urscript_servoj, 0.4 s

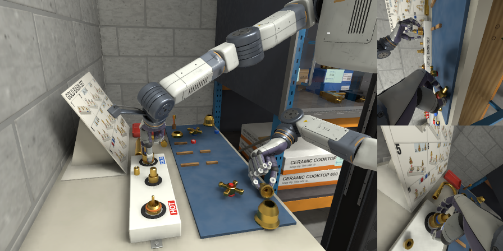R joints 66 -16 -97 8 53 -85 121, 656 -100 68, 0 0 -100, 6 -100 0, 47, tips 15 16 124, 24 78 125, 6 78 125, -10 41 64, -22 40 58. L joints 14 13 -81 100 -38 -106 42, 346 69 26, 18 70 -69, -97 25 0, 7, tips 15 -32 124, 15 -63 125, 7 -45 63, -10 -43 56, -22 -42 51. Torso joints 899. Base. Camera 680 586 416, -20 -92 -35, -98 21 2
servoj([1.1541, -0.2855, -1.6868, 0.1354, 0.9199, -1.4801, 2.1162]) # right
rq_move(131) # right
set_thumb([0.015, 0.016, 0.124]) # right
set_index([0.024, 0.078, 0.125]) # right
set_middle([0.006, 0.078, 0.125]) # right
set_ring([-0.010, 0.041, 0.064]) # right
set_little([-0.022, 0.040, 0.058]) # right
servoj([0.2476, 0.2335, -1.4152, 1.7508, -0.6715, -1.8498, 0.7314]) # left
rq_move(237) # left
set_thumb([0.015, -0.032, 0.124]) # left
set_index([0.015, -0.063, 0.125]) # left
set_middle([0.007, -0.045, 0.063]) # left
set_ring([-0.010, -0.043, 0.056]) # left
set_little([-0.022, -0.042, 0.051]) # left
set_torso([0.899])
set_base([0.000, 0.000, 0.0000])

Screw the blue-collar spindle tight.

servoj([1.1715, -0.1601, -1.7274, 0.3982, 0.9272, -1.5090, 2.1660]) # right
set_thumb([0.015, 0.015, 0.124]) # right
set_middle([0.006, 0.077, 0.125]) # right
set_ring([-0.010, 0.040, 0.066]) # right
set_little([-0.021, 0.040, 0.059]) # right
servoj([0.2479, 0.2306, -1.4155, 1.7465, -0.6715, -1.8494, 0.7317]) # left
rq_move(255) # left
set_thumb([0.016, -0.040, 0.122]) # left
set_index([0.016, -0.056, 0.123]) # left
set_ring([-0.010, -0.044, 0.056]) # left
set_base([0.000, 0.000, -0.0003])
